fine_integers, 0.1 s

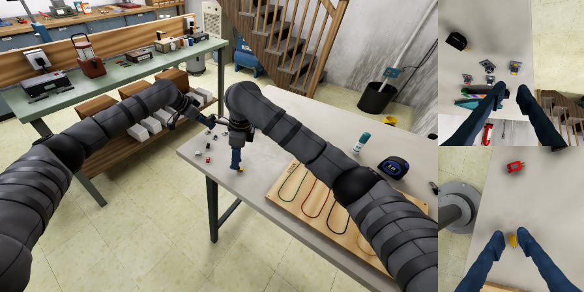R 550 19 44, -1 1 -100, 100 -7 -1, 21. L 748 150 49, 41 -49 -77, 77 64 0, 19. Camera 101 12 551, 71 11 -69, 15 -99 0
54993,1941,4395,-22898,-21371,-13,2139,74820,14983,4904,10555,22501,-3854,1939

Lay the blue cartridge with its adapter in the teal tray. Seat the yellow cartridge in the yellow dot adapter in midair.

54978,2040,3795,-22898,-21372,-15,2139,74806,15081,4305,10574,22497,-3843,1939
